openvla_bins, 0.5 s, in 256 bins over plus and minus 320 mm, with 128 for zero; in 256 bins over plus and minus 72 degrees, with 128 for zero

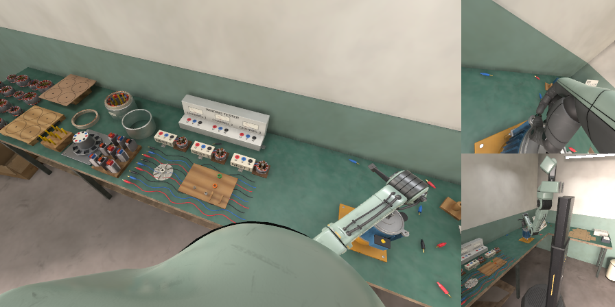R 591 170 771, 4 57 82, 94 -30 16, 0, tips 22 41 129, 25 67 130, 8 53 82, -14 49 74. Base. Head 19 54. Camera 923, 0 -58 -81

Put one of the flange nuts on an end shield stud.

129 129 130 128 128 128 0 128 128 128 128 128 128 128 128 128 128 128 128 128 128 128 128 128
